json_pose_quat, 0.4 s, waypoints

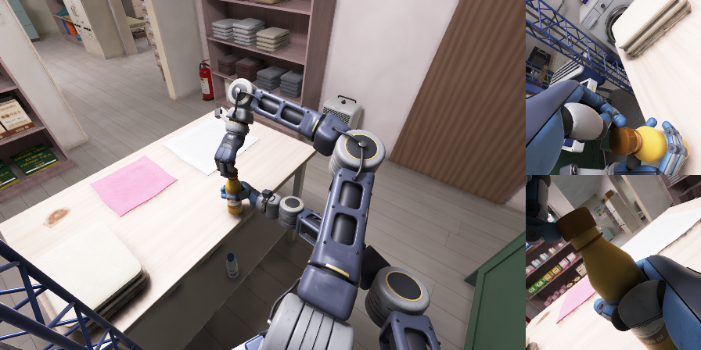R 218 602 817, -96 27 -4, 27 96 -2, 8, tips 15 29 101, 17 51 102, 4 48 101, -10 50 99. L 234 595 908, -2 0 -100, 77 64 -2, 0, tips 10 -57 93, 16 -39 100, 3 -44 101, -9 -36 47. Camera 98 76 1396, 32 65 -69, 90 -44 0
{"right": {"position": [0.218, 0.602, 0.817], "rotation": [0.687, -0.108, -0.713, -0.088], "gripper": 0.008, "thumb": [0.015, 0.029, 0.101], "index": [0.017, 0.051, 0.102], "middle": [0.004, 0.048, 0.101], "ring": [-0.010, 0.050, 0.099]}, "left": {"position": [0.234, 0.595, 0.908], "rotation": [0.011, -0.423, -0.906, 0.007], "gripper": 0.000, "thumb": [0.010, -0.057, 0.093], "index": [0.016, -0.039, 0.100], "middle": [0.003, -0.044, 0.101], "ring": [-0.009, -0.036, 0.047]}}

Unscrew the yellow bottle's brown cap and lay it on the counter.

{"right": {"position": [0.216, 0.602, 0.817], "rotation": [0.684, -0.105, -0.717, -0.090], "gripper": 0.000, "thumb": [0.015, 0.059, 0.088], "index": [0.017, 0.036, 0.097], "middle": [0.004, 0.047, 0.101], "ring": [-0.010, 0.045, 0.098]}, "left": {"position": [0.225, 0.598, 0.927], "rotation": [0.005, -0.442, -0.897, 0.002], "gripper": 0.043, "thumb": [0.006, -0.010, 0.107], "index": [0.023, -0.070, 0.103], "middle": [0.004, -0.069, 0.105], "ring": [-0.008, -0.034, 0.053]}}
